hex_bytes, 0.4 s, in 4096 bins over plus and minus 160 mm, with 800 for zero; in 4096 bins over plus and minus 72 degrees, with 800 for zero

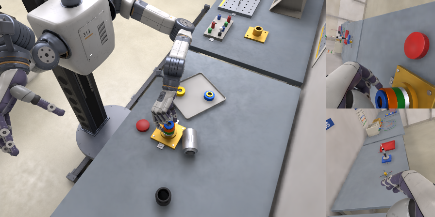R -269 431 263, 66 57 -49, -63 7 -77, 96, tips 15 -12 123, 21 106 124, 4 106 125, -13 107 122, -28 104 102. L 19 773 496, 34 84 -42, 78 0 63, 33, tips 15 -13 125, 15 -77 125, 6 -45 62, -10 -43 56, -22 -41 51. Base. Camera 842, 0 80 60, 100 0 0

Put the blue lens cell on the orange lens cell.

8008008008008008000008008008008008008008008008008008008008008008007A6AD25FC7BD7FF7998737FF8198017FF7BA80080080786A80281E85D7FD81782C800800800
